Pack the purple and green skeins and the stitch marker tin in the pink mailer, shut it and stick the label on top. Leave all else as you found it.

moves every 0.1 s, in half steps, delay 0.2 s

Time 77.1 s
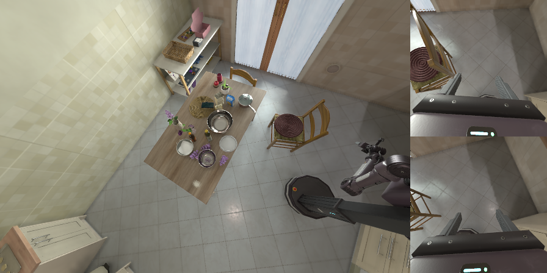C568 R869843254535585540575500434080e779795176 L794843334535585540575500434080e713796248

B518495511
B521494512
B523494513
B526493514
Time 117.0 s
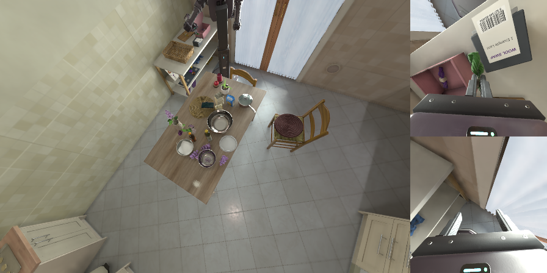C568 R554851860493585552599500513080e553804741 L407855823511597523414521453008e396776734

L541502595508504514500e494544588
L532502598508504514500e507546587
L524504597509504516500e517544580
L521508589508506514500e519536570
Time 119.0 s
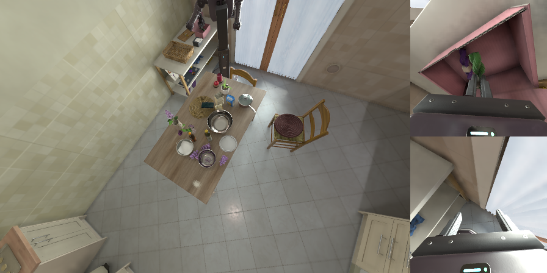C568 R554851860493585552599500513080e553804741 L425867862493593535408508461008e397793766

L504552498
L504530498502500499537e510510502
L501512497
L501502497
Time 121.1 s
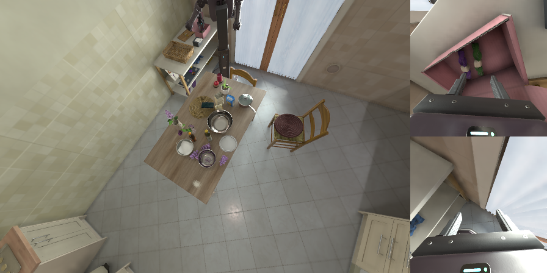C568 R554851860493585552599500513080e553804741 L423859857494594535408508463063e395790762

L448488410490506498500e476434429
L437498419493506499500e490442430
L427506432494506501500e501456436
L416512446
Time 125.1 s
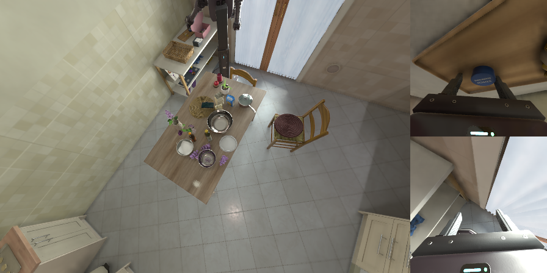C568 R554851860493585552599500513080e553804741 L372882896488587549403500477074e400791794

hold
hold
L503494497
L502482495500498500500
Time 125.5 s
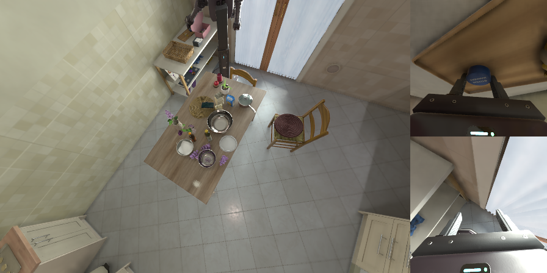C568 R554851860493585552599500513080e553804741 L372882896488587549403500477053e400791794

L499464487500496500500
L489450461499488498500
L475442435499478498500e471492427
L464448416500474496500
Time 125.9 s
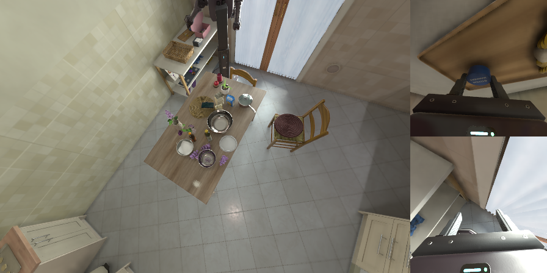C568 R554851860493585552599500513080e553804741 L371877894487587548403500474053e398790791

L461460406500472496500
L460468402500472496500
L462472398500474496500e485474419
L468474396500476496500e493474417
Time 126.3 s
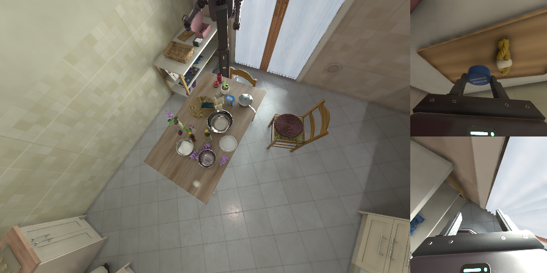C568 R553851860493585552599500513080e553804741 L363867875480587545411503455053e391787773

L476476394500474496500e499474417
L489476390500474496500e510478416
L503478391498474496500e524484414
L522480393498472496500e538488414
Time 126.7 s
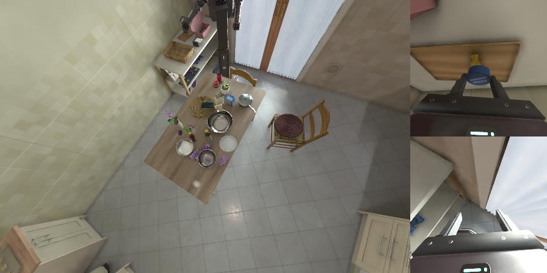C568 R553851860493585552599500513080e553804741 L356861852475588541422507438053e388780754

L541484398498472496500e548492417
L560486411497474499500e555496422
L579488427498474501500
L594490450498472501500
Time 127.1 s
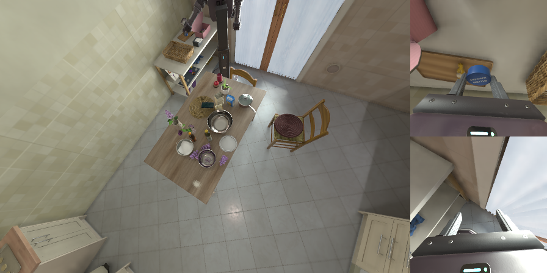C568 R554851860493585552599500513080e552804741 L361857829470589534436508423053e396777734

L601494476498470501500
L600498511497470503500
L593500541497470503500
L582500564497472503500
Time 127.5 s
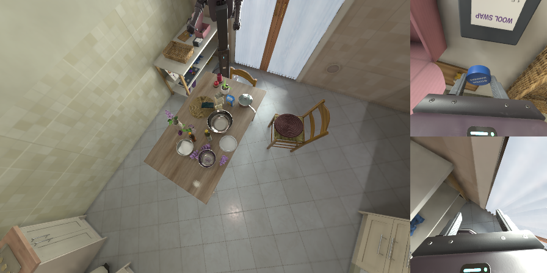C568 R554851860493585552599500513080e553804741 L382855820462589525455506411053e407778723

L574500576497474503500
L566502582497474503500
L561504584497474503500
L554502585497474503500
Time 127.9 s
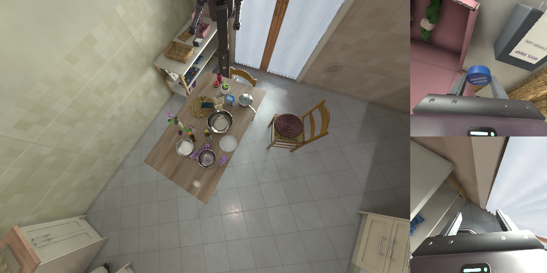C568 R553851860493585552599500513080e553804741 L399856835455588514475503403053e407791737

L550504580499476503500
L535510557501482502500
L518512529501488502500
L509508509500492500500
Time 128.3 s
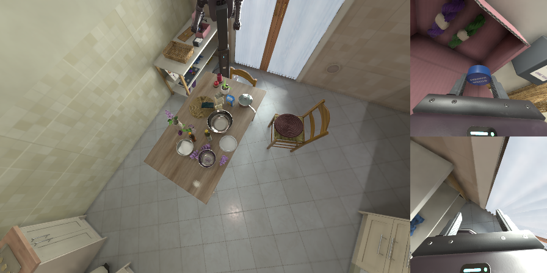C568 R554851860493585552599500513080e553804741 L411857853451587504494501400053e411803763

hold
hold
hold
L500510500
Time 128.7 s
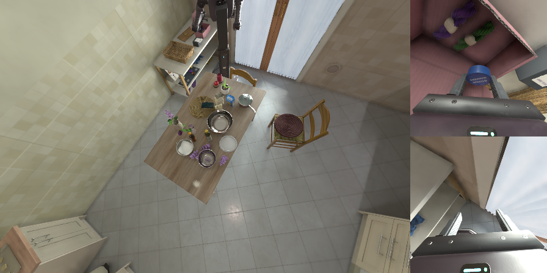C568 R554851860493585552599500513080e553804741 L412859855451587501499500400053e413804769

L500526500
L502548499
L504564498501502502500
L501572497
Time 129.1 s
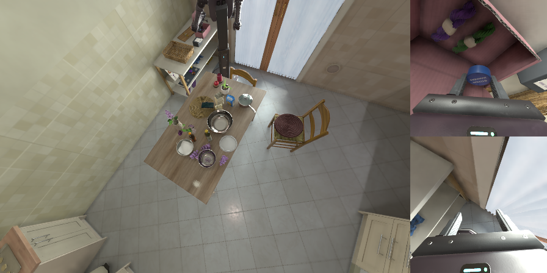C568 R554851860493585552599500513080e553804741 L412863855451587501499500400053e412804770

L501570497
L502552499
L502532499502500499514
L501514497
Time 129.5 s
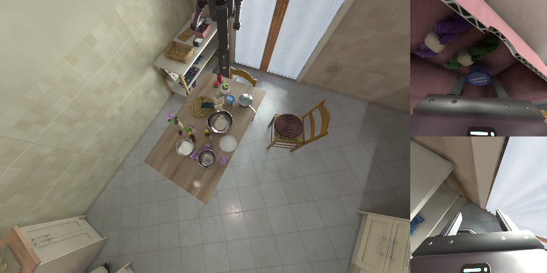C568 R554851860493585552599500513080e553804741 L412879855450586501498500400053e410802775

hold
hold
hold
hold
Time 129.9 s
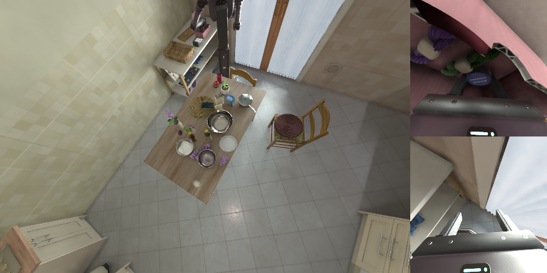C568 R554851860493585552599500513080e553804741 L412882855450587502498501400054e409802776

hold
hold
R498498510504498498500 L504482498
R495498527505498498500 L504462498
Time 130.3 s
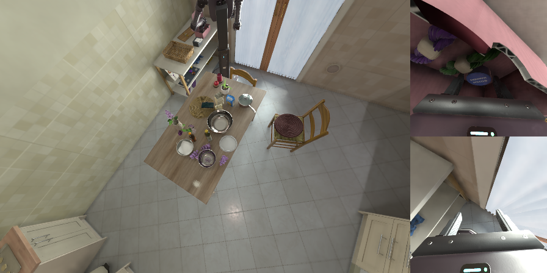C568 R554851860493585552599500513080e553804741 L412882855450587502498501400067e409802776

R490498546506496495500 L504436500501498497500
R487500559508494494500 L507414501503498497513
R490500551509494496500 L522408510509494491500
R495502533506496499500 L541416517515490484500
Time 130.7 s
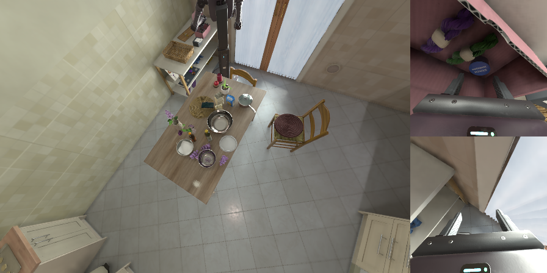C568 R552851868494583556599496515080e557806745 L413871856451587502499502400067e410803773

R498502514504498500500 L558438522519488478500
L572462528521488475500
L581480533523486474500
L584490534523486474500
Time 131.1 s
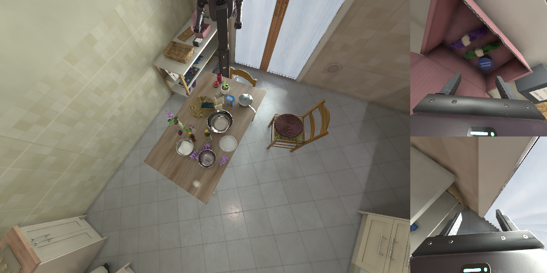C568 R550852875494581559598494518080e559809752 L423856860463593510507513401080e419807768

L583496532523486474500
L583496528522486477500
L583496523522486477500
L580496521524484476500
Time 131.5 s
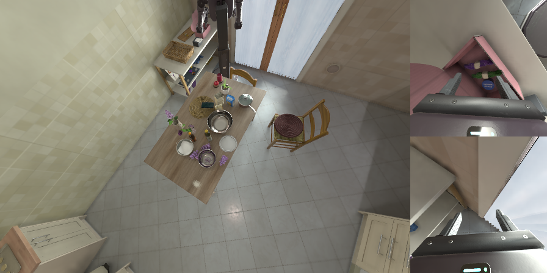C568 R551852875494580559598494518080e559809752 L441854867481595523522527406080e428810768

L577496513522482477500
L573496506520480477500
L565496499521478479500e481494491
L556496488522478481500e468490493
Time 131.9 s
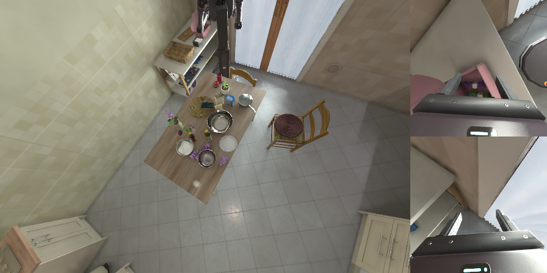C568 R551852875494580559598494518080e559809752 L459853871494593537540536416080e429810767

L542496476518476483500e455486494
L529496471515476484500
L516498477512482488500
L508498488507490492500
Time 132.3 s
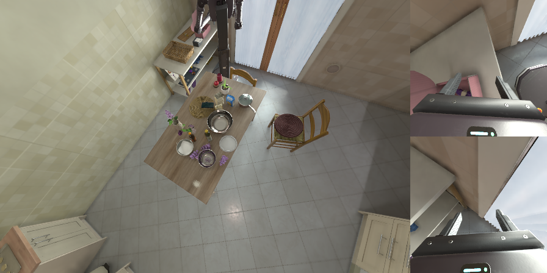C568 R551852875494580559598495518080e559809752 L470852868498587550559541431080e422808766

L502498495505496496500
L501500497502498499500
L501500497
hold
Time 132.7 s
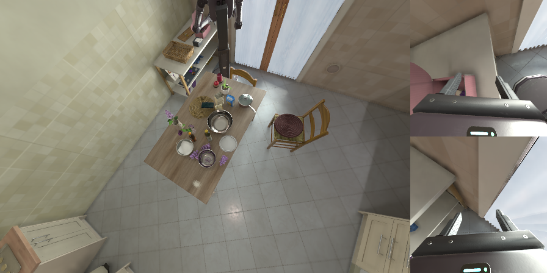C568 R550852875494580559598494518080e559809752 L472852866499584554566541437080e417806766

hold
B500498506
B499495515
B499492526
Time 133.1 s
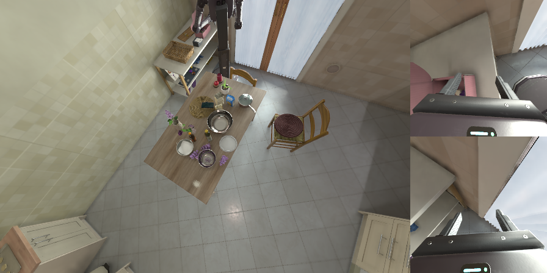C568 R550852875494580559598494518080e559809752 L472852866499584554567541438080e416806766

B498489536
B498486545
B498483554
B498481561
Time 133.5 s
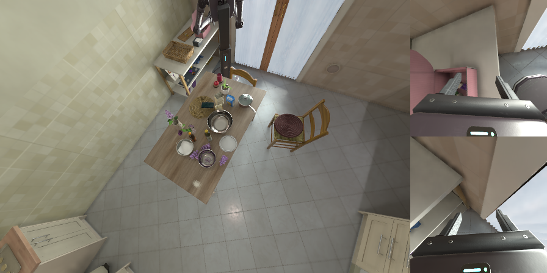C568 R543852878488580558596494527080e562809755 L466853862494584554572541444080e419806759

B498479567
B498478572
B498477575
B497476577
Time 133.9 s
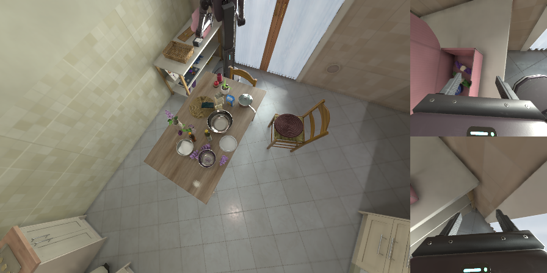C568 R528852883477580555589494545080e570809766 L455852852484584551582541459080e429806743

B497476577
B498477576
B498477573
B498478569
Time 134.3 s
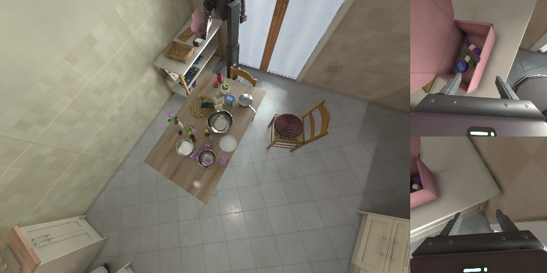C568 R508852885465580548576494565080e576809781 L444852837472584546589541480080e445806725

B498480563
B498483556
B498485549
B498488540
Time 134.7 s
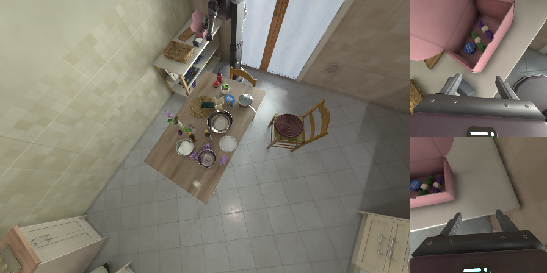C568 R490852883456580540561495579080e579809796 L438852823463584539591541498080e462806713

B499491530
B499494520
B500497510
hold
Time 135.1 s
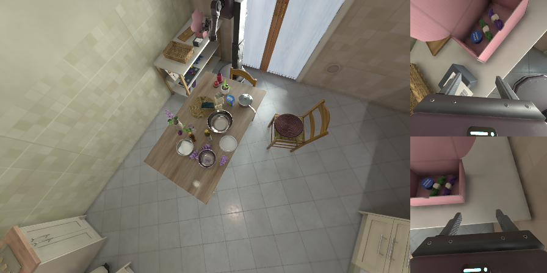C568 R481852880451580534551494586080e579809804 L436852815459584535591541509080e474806708

hold
hold
hold
hold
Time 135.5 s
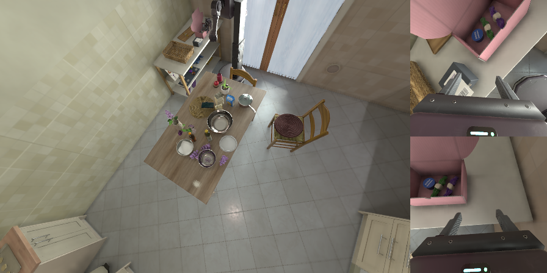C568 R480852879451580534550494586080e579809806 L435853814458584534591541510080e475806707

R492498506503496501500 L498502501504496498500
R476496515505494502500 L486508502510492498500
R455494532511492504500 L457518502516488497500
R437492544516488506500 L429522504523484496500
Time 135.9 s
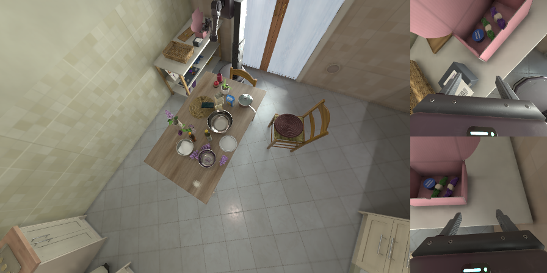C568 R478851880450580534549493587080e578809806 L435853814458584535591540512080e476806707

R428492555515486504500 L415506506523480494500
R427492562511486504500 L407482509523478487500
R428492564503484503500 L412466520521476484500
R428490559496482502500 L423460533518476483500
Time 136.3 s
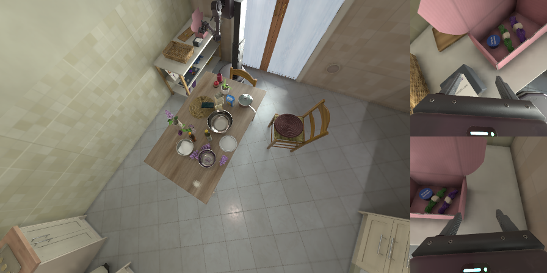C568 R464850891445575537541486590080e570812816 L418855816457580543590532530080e487810712

R424480546488482499500 L434456552516476482500
R419470526485480496500 L445458567515476480500
R421466505482480495500 L452464573516478482500
R427468494482482495500 L459472569512480483500
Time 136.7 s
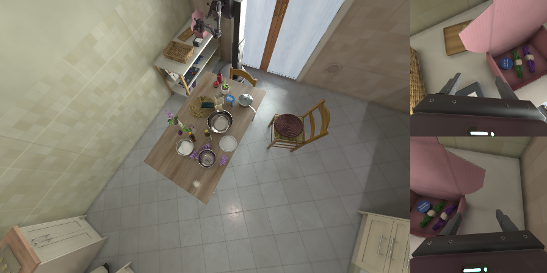C568 R447847904440576526528490595080e550812829 L402847826461580546586513550080e487813733

R446482492488490497500 L471484551508488490500
R466496498 L480496529
R487500500500500500500 L492500510502498499500
L498496501
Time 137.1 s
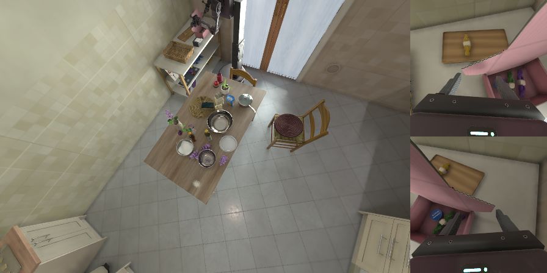C568 R432843904441580510518500598080e531805837 L393843839464580548580500560080e480810750

hold
hold
hold
hold
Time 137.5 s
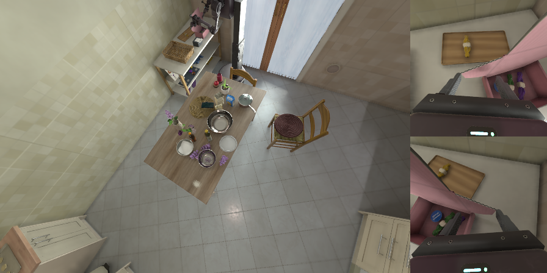C568 R431843904441580511518500598080e530804839 L392843840464580548579499561080e478809752

L501500497
L501500497
hold
hold
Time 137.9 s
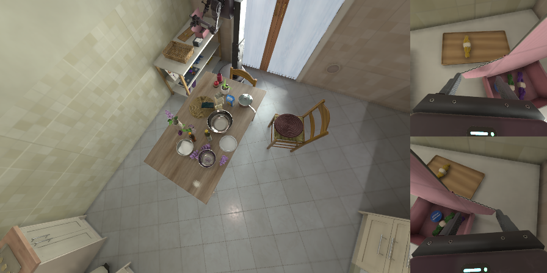C568 R431843904441580511518500598080e530804839 L392843840464580548579500561080e478809752

hold
R492498502500498500500 L494498505499500503500
R485498505 L488498512
R482498504 L490498516
R485498500 L493498514
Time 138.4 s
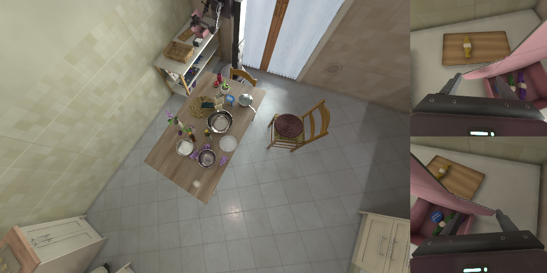C568 R430843904441580510517500599080e530804839 L391843841463580547579501561080e477809752

R489498496 L500498509
R496496491500502500500 L505496506500498500500
R501496488500512500500 L510498502500488500500
R506498489500520500500 L513498499500480500500
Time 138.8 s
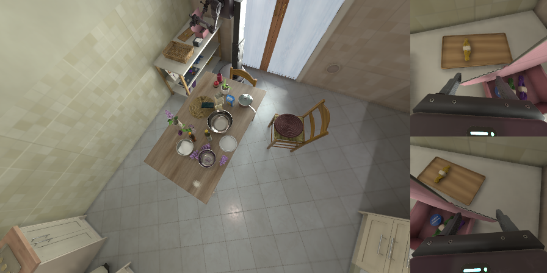C568 R426843905441580510517500598080e528802841 L390843844463580547579501561080e475808754

R508498490500524500500 L514498498500476500500
R508498488500524500500 L514498498500474500500
R511498482501520502500 L521498497500480500500
R518498476501514502500 L527498496500488500500
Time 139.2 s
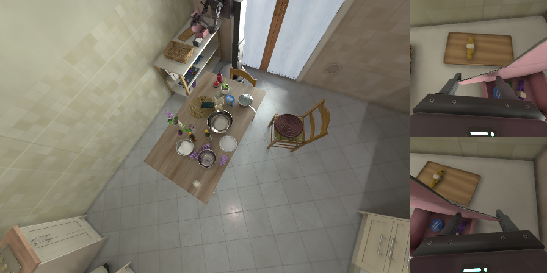C568 R428843903443580519533500595081e531804839 L392843844456580541569501573081e474808752

R519498469500512500500 L536498497500490500500
R519498465500512500500 L541496499502488499500
R516498464500512500500 L540498501503486501500
R515498465500514500500 L537498503501486502500
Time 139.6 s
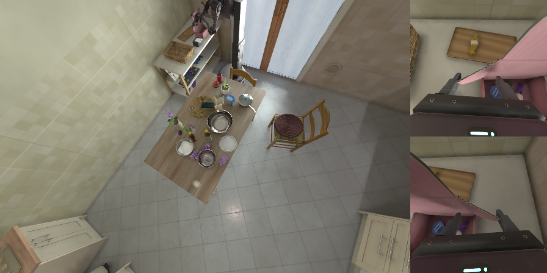C568 R431843899446580527544500590080e537808836 L397843843452580535559501580081e473809748

R513498466500514500500 L536498506498486501500
R511500466500514500460 L534498507500486500460
R509498472500510500460 L528498503500490500460
R510498478500506500460 L522498501500494500460
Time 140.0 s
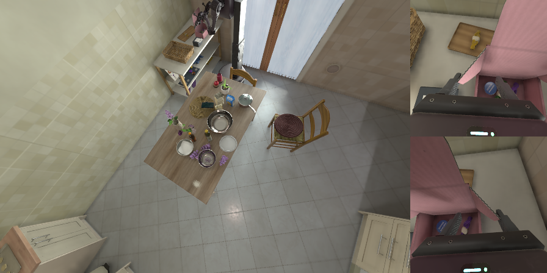C568 R434843892449580532554500584080e543810834 L405843843447580530550501587081e470809747

R508498488 L513498500500496500460
L506498499500498500460
R501498497500500500460 L502498499500500500472
R499498498500500500460 L502498499500500500467
